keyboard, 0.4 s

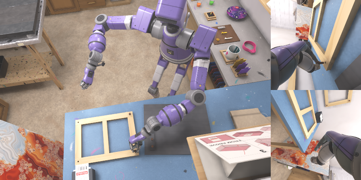R -399 1063 655, -70 71 -11, 16 0 -99, 13, tips 15 27 124, 15 66 126, 6 43 74, -10 41 65. L -48 1172 246, -4 74 -67, 100 2 -4, 1, tips 15 -36 124, 16 -59 125, 7 -45 63, -10 -43 56. Base. Camera 1230, -4 87 50, 100 4 0

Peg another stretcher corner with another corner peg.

R> x1 L> f8 x1
